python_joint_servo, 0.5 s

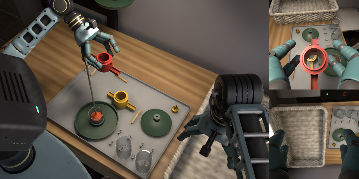R joints 8 122 18 121 -49 94 125, 338 -307 348, 0 0 -100, 0 100 0, 112, tips 19 -66 131, 19 66 131, -19 66 131, -19 -66 131. L joints 50 39 -27 93 103 -94 38, 491 124 260, -7 -78 -62, -100 9 0, 71, tips 19 44 131, 19 -44 131, -19 -35 132, -19 35 132. Torso joints 687. Base. Camera -5 -303 970, 50 31 -81, 54 -84 1
right.servo_j([0.133, 2.129, 0.322, 2.106, -0.859, 1.640, 2.187])
right.gripper.move(0.112)
right.move_thumb(0.019, -0.066, 0.131)
right.move_index(0.019, 0.066, 0.131)
right.move_middle(-0.019, 0.066, 0.131)
right.move_ring(-0.019, -0.066, 0.131)
left.servo_j([0.867, 0.675, -0.468, 1.631, 1.793, -1.644, 0.656])
left.gripper.move(0.071)
left.move_thumb(0.019, 0.044, 0.131)
left.move_index(0.019, -0.044, 0.131)
left.move_middle(-0.019, -0.035, 0.132)
left.move_ring(-0.019, 0.035, 0.132)
torso.move(0.687)
base.move(0.000, 0.000, 0.000)

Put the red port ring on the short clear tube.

right.servo_j([0.135, 2.128, 0.321, 2.107, -0.859, 1.640, 2.187])
left.servo_j([1.188, 0.652, -0.404, 1.779, 1.913, -1.724, 1.151])
left.gripper.move(0.072)
left.move_middle(-0.019, -0.019, 0.130)
left.move_ring(-0.019, 0.020, 0.130)
